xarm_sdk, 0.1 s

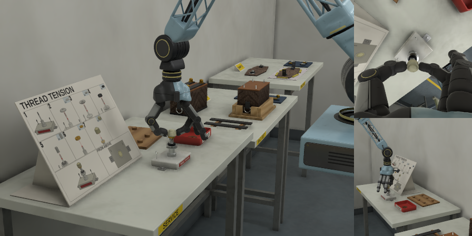R 632 5 93, 0 0 -100, -73 -68 0, 25, tips 0 -26 158, 30 96 176, 0 23 161, -30 98 175. Camera -93 1389 578, 44 -86 -27, -89 -46 0
arm.set_servo_cartesian([632.5, 4.9, 93.4, 179.8, -0.2, -47.1])
arm.set_gripper_position(142)
arm.move_thumb(0.0, -26.1, 157.9)
arm.move_index(30.3, 95.8, 176.3)
arm.move_middle(0.0, 22.6, 160.8)
arm.move_ring(-30.3, 98.0, 175.4)

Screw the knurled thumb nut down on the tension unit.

arm.set_servo_cartesian([632.5, 5.0, 93.2, 179.8, -0.2, -38.6])
arm.set_gripper_position(149)
arm.move_thumb(0.0, -27.1, 157.9)
arm.move_index(30.3, 95.7, 176.3)
arm.move_middle(0.0, 23.6, 159.8)
arm.move_ring(-30.3, 98.1, 175.7)
